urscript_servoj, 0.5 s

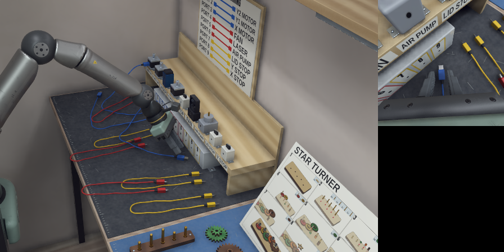R joints 66 38 -24 94 -19 25 57, 43 -656 47, -31 -48 -82, -84 54 0, 26. Torso joints 434. Camera -1267 -195 1025, 79 -30 -54, -33 -94 4
servoj([1.1451, 0.6563, -0.4146, 1.6420, -0.3318, 0.4313, 0.9919])
rq_move(196)
set_torso([0.434])

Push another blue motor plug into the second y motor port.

servoj([1.1259, 0.7037, -0.4379, 1.6652, -0.3377, 0.3673, 1.0177])
